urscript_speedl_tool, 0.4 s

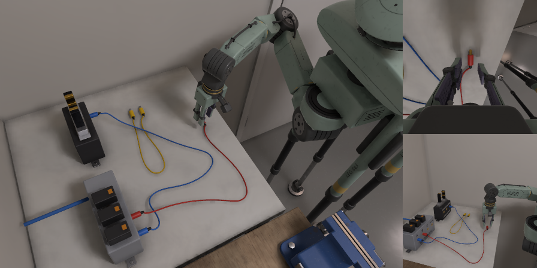R 65 825 663, -8 99 7, 77 2 64, 34. Base. Camera 877, 5 81 58, 100 -7 0

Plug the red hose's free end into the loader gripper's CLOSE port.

speedl(in_tool([-0.008, -0.003, 0.073, -0.05, -0.04, -0.01]), a=5)
rq_move(183)
set_base([0.000, 0.000, 0.000])
